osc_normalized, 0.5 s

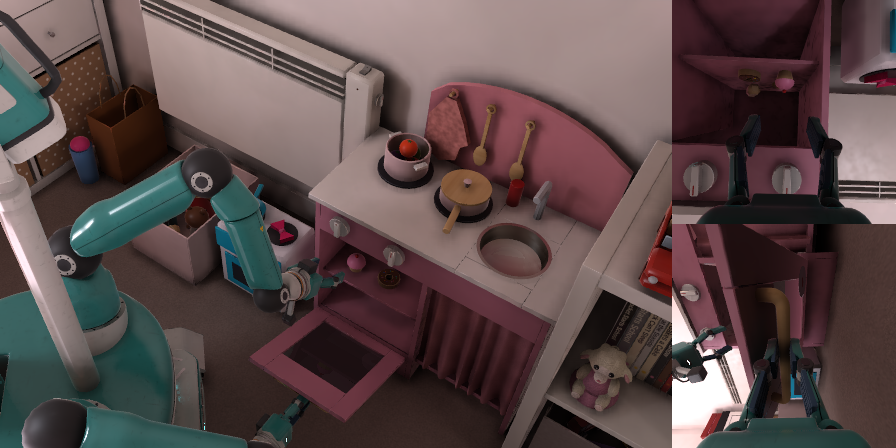R 504 12 153, 71 71 0, 1 0 -100, 13. L 582 218 349, 61 61 -50, -71 71 0, 60. Camera 373 -817 1625, 15 67 -73, 98 -18 3

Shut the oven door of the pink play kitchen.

[0.036, 0.032, 0.166, 0.000, 0.000, 0.000, 1.00, -0.033, 0.013, 0.245, 0.000, 0.000, 0.000, -0.24]
